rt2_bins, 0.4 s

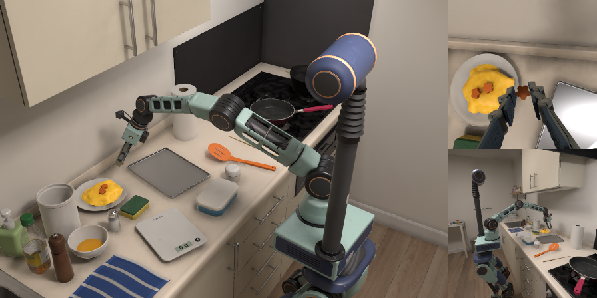R 796 163 112, 41 21 -89, 45 -89 -1, 26. Base. Camera -483 1178 1194, 51 -66 -55, -79 -61 0

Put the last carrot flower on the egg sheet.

0 125 186 124 127 128 156 211 128 128 128
